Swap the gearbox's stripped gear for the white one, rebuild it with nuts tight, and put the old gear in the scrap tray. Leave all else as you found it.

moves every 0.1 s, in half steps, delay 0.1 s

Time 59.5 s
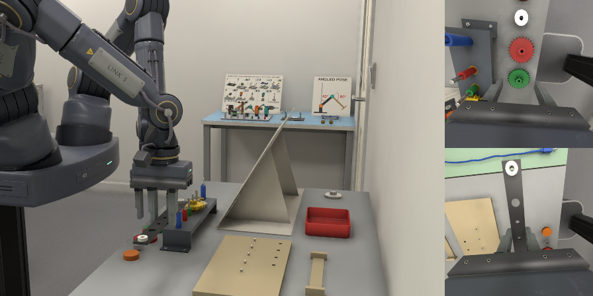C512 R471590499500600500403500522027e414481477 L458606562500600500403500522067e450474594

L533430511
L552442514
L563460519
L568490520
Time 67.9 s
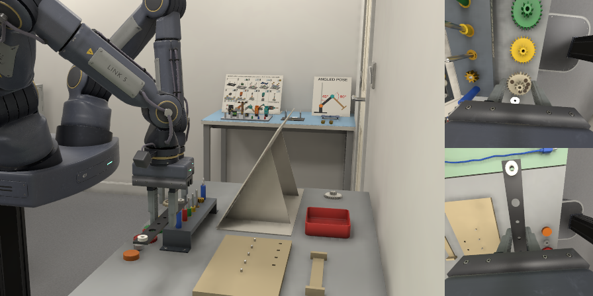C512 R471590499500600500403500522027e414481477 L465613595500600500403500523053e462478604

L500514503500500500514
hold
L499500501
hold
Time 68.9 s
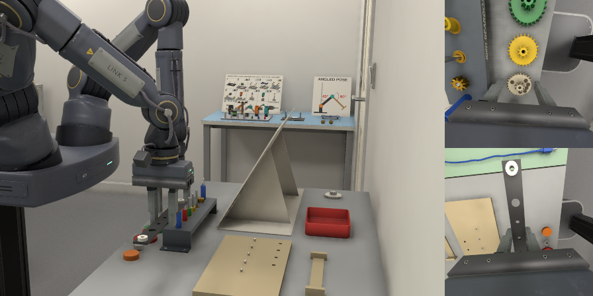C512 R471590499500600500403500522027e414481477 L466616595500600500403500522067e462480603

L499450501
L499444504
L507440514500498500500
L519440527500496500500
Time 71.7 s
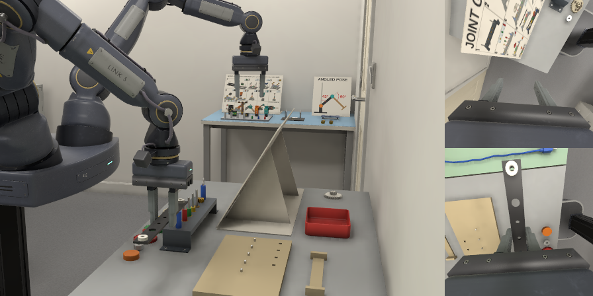C512 R471590499500600500403500522027e414481477 L521544668500600500400500493067e446463663

B516512483
B528520471
B539527460
B546530454
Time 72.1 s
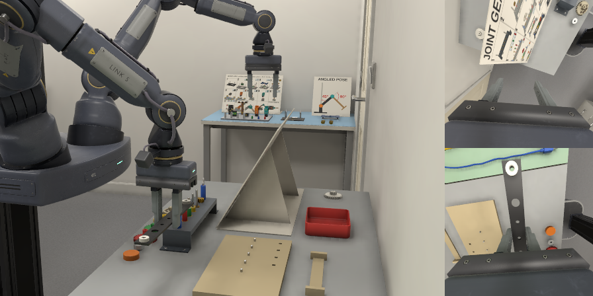C512 R474590497500600500404500529027e416481478 L536543662501600500400501499067e457463663

L500500500 B549532450
B551533448
B547531451
B540527458
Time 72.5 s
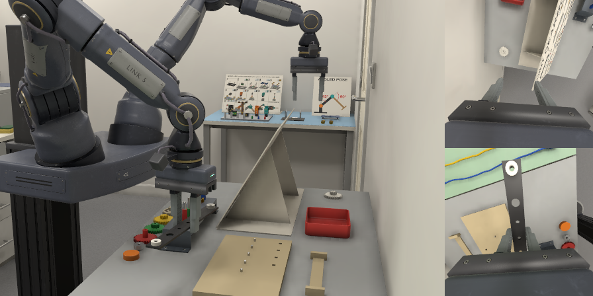C512 R484590492500600500409500542027e423481482 L569544646500600500401500514067e490463658

B532522466
B521515478
B509507491
hold
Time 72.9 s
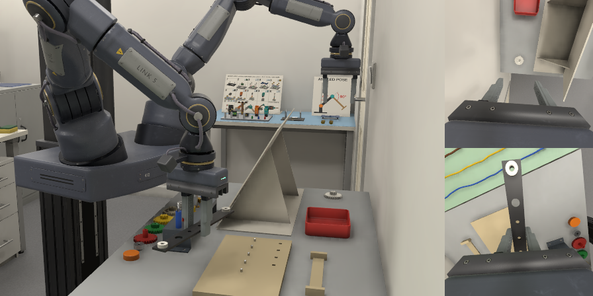C512 R489590488500600500413500550027e427481484 L587544635500600500403500523067e512462652

hold
hold
hold
hold
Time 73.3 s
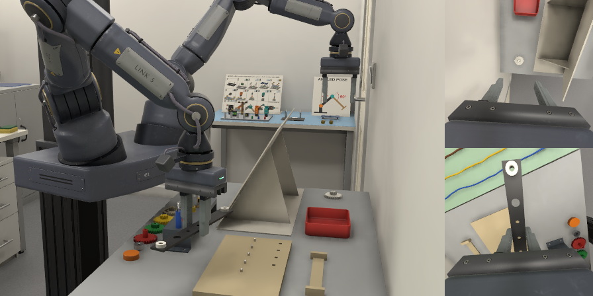C512 R488590488500600500413500550027e427481484 L586544635500600500403500522067e512463652

hold
hold
L499526501
L499556501
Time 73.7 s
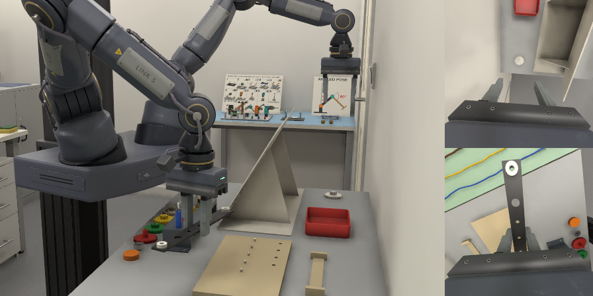C512 R488590488500600500413500550027e428481484 L586545635500600500403500522067e513463652

L499582501
L497590503
L497600503
L497606503
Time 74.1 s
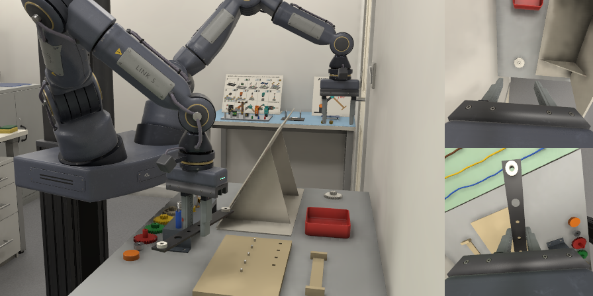C512 R488590488500600500413500550027e428481484 L586565635500600500403500522067e519468652

L499610501
L497610503
L499606501
L497602503
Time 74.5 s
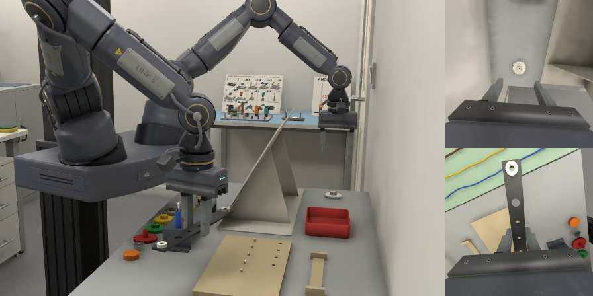C512 R488590488500600500413500550027e427481484 L586586635500600500403500522067e527476651

L497594503
L497584503
L499558501
L499534501
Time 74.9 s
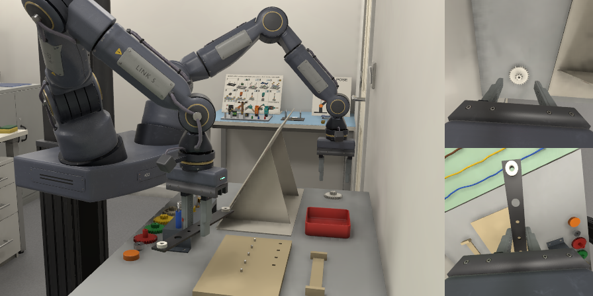C512 R488590488500600500413500550027e427481484 L586607636500600500403500522067e536489649

L499514501
hold
hold
hold
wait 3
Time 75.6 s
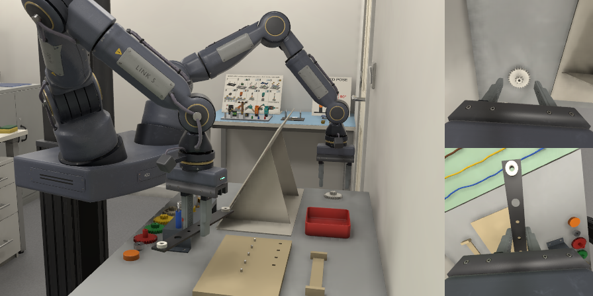C512 R488590488500600500413500550027e427481484 L586609636500600500403500522067e537490649

hold
L499498499
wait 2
L499498501
L499502501
L499514501
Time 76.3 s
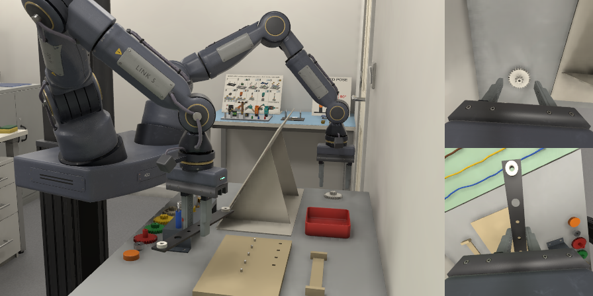C512 R488590488500600500413500550027e427481484 L586609636500600500403500522067e537490649

L497528500
L496532502
L499528501
L499516501
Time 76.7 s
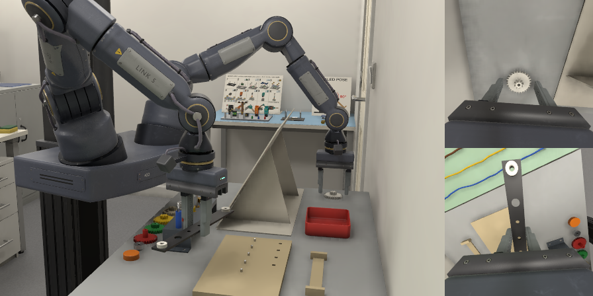C512 R488590488500600500413500550027e427481484 L586615636500600500403500522067e539494649

L497506500
hold
hold
L500498500500500500480
L500500500
